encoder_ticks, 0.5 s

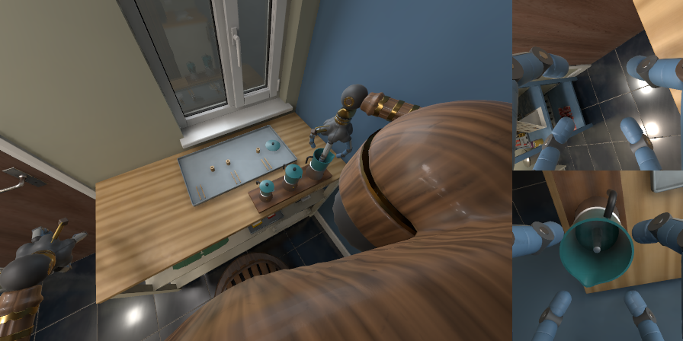R joints 106 84 -100 123 79 -85 77, 404 -593 222, 0 0 -100, 51 -86 0, 103, tips 0 -61 179, 62 0 179, 0 61 179, -61 0 179. L joints -68 -49 71 127 11 -73 120, 560 577 155, 59 40 -70, 28 -92 -29, 90, tips 0 55 179, 54 0 179, 0 -55 179, -54 0 179. Torso joints 467. Base. Head -29 57. Camera 94 -35 859, 48 -26 -83, -48 -88 0
3251,2998,912,3444,2948,1077,2924,103,0,-61,179,62,0,179,0,61,179,-61,0,179,1275,1491,2855,3493,2172,1216,3411,90,0,55,179,54,0,179,0,-55,179,-54,0,179,467,0,0,2048,1722,2691

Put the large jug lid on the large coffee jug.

3168,3014,930,3403,2975,1077,2813,59,0,-37,179,37,0,179,0,38,179,-38,0,179,1274,1491,2855,3492,2172,1216,3411,90,0,55,179,54,0,178,0,-54,179,-54,0,178,467,0,0,2048,1722,2691
